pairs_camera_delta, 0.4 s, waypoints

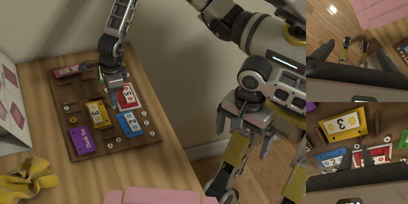R -128 -11 1631, -1 73 68, -32 -65 69, 26. L 210 93 1210, -1 73 68, -77 -44 46, 110. Base. Camera 1159, 1 -73 -68

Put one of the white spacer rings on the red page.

R: position x=+0 y=+20 z=+18 | L: position x=+0 y=+0 z=+0 | base forward=+0 left=+0 turn_left=+0.0
